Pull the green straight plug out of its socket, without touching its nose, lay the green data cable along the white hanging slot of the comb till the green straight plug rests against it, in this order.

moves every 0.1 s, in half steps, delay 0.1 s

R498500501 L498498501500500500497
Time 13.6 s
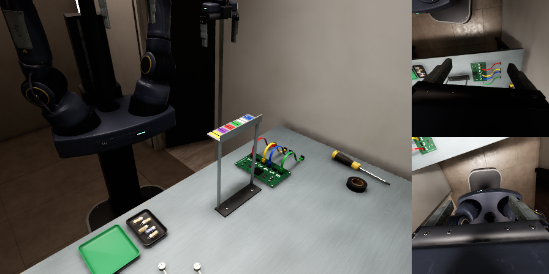C532 R450532444500600500414500449110e377500450 L512557494500600500586500551110e458505550

L501504497
L505512490497500499488
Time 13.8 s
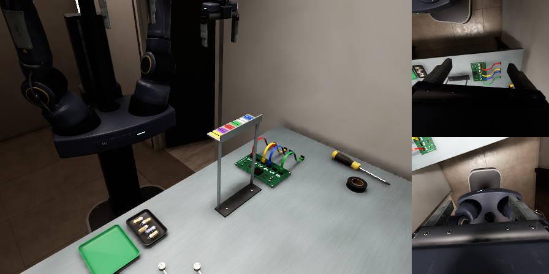C532 R450532444500600500414500449110e377500450 L513557494500600500586500551110e458505550

L512526479495498497500
R496498501 L523540466494496494475
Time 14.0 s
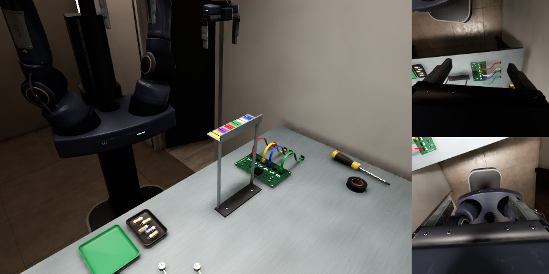C532 R450532444500600500414500449110e377500450 L514559492501600498586500551098e459505549

L534558454491496492500
L542570445489496491486
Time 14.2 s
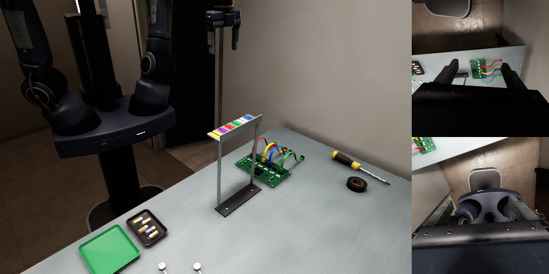C532 R450532444500600500414500449110e377500450 L518565487503600496585499552085e462504546

L544576440487496492500
L546578438486494490484
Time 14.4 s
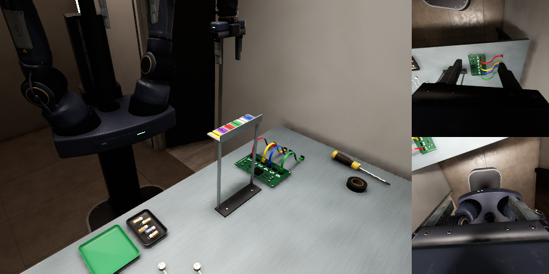C532 R450532444500600500414500449110e377500450 L521571483506600493585499553071e464504544

L547578437486494490500
L547580437486494490481
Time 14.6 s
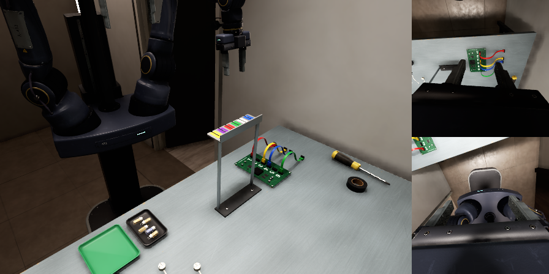C532 R450532444500600500414500449110e377500450 L526580476509599488583499555055e468503540

L546578438486494490500
L546580438484494488478
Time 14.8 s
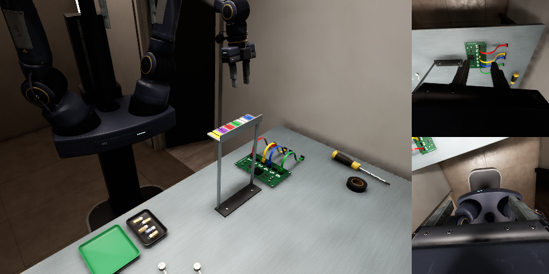C532 R450532444500600500414500449110e377500450 L532588469512598484582499557038e474503534

L546576440484494488500
L544576440486494488494
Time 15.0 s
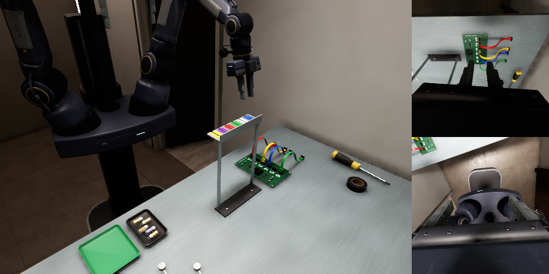C532 R450532444500600500414500449110e377500450 L538599461517596478581499559019e482504525

L546578440486494488500
L546578440484494488500
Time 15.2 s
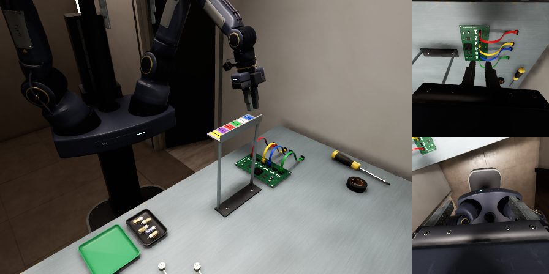C532 R450532444500600500414500449110e377500450 L541605456520595475580499560018e486505522

L547578441484494488500
L545578444484494488500
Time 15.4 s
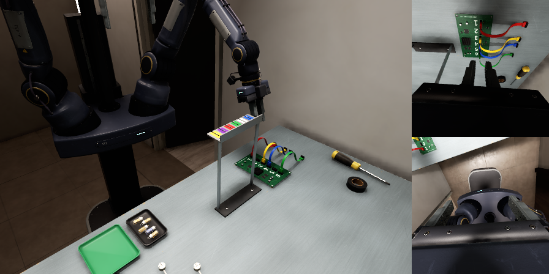C532 R450532444500600500414500449110e377500450 L547614450524592471578499562018e492508515

L540574448484494488500
L534564456486494490500
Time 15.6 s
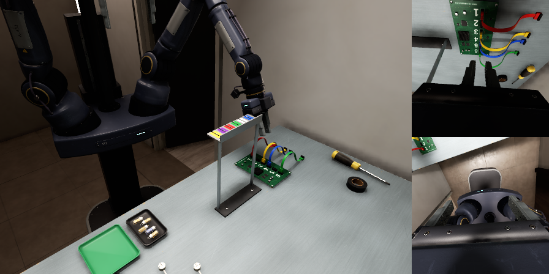C532 R450532444500600500414500449110e377500450 L551622444528590466577500564018e498512508

L525548467489496491500
L515530481
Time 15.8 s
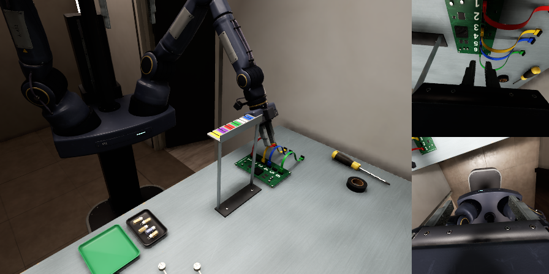C532 R450532444500600500414500449110e377500450 L555629440532587463576500565018e503516501

L507514489497498497500
L503502495
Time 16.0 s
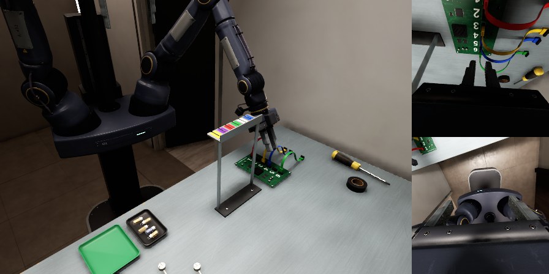C532 R450532444500600500414500449110e377500450 L557632438534586462575500566018e505519497

hold
hold
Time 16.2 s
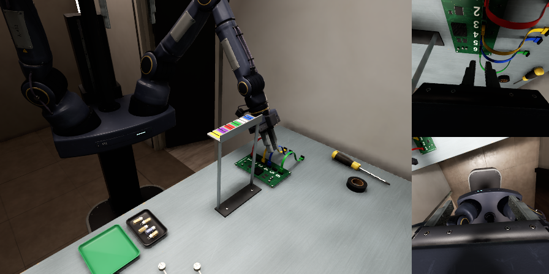C532 R450532444500600500414500449110e377500450 L557632438534586462575500566018e505519497

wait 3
L496496501
hold
hold
